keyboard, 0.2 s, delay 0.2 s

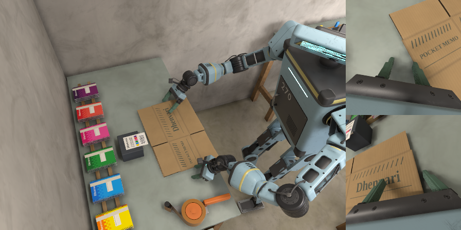R 4 1184 983, -60 69 -40, -37 20 91, 100. L 150 1195 562, -55 82 17, 30 0 96, 49. Base. Camera 1211, 2 79 61, 100 -3 0

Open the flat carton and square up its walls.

R> d2 r4 s6 B 0 0 -0.1
